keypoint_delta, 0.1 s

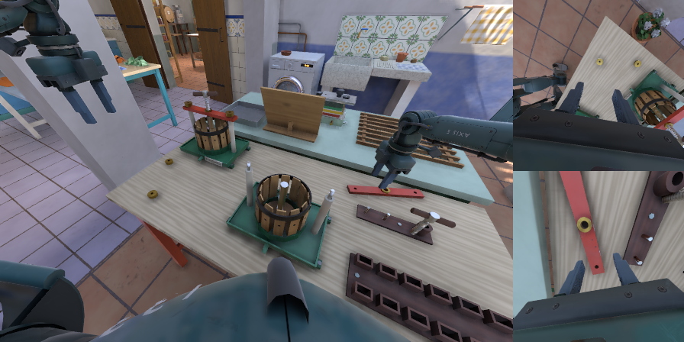R 425 424 415, 0 100 -2, -9 -2 -100, 53. L -386 182 406, -1 100 -2, 13 2 99, 53. Base. Head 7 43. Camera 509, 0 68 73, 100 0 0

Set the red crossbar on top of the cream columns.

R517518512500499502500501502 L500500500 B500500500
